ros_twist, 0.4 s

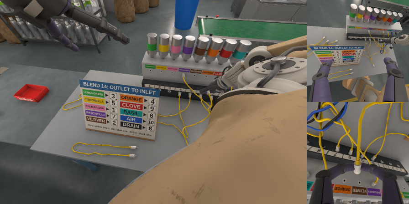R 185 -587 192, 35 -25 -90, 60 80 1, 9, tips 0 -14 129, 0 12 129. L 366 -166 554, 11 -57 -82, -82 -51 25, 126, tips 0 75 146, 0 -74 147. Base. Head -45 52. Camera 66 -57 702, 43 -43 -79, -71 -71 0

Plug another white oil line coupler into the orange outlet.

right_twist: {linear: {x: 0.096, y: -0.165, z: -0.028}, angular: {x: 0.00, y: 0.01, z: -0.62}}
right_gripper: {position: 0.000}
right_thumb: {thumb_x: 0.000, thumb_y: 0.005, thumb_z: -0.003}
right_index: {index_x: 0.000, index_y: -0.005, index_z: -0.005}
left_twist: {linear: {x: 0.001, y: 0.000, z: 0.000}, angular: {x: 0.00, y: 0.00, z: 0.00}}
left_gripper: {position: 0.126}
left_thumb: {thumb_x: 0.000, thumb_y: 0.000, thumb_z: 0.000}
left_index: {index_x: 0.000, index_y: 0.000, index_z: 0.000}
cmd_vel: {linear: {x: 0.000, y: 0.000}, angular: {z: 0.000}}
head: {pan: 0.00, tilt: 0.00}
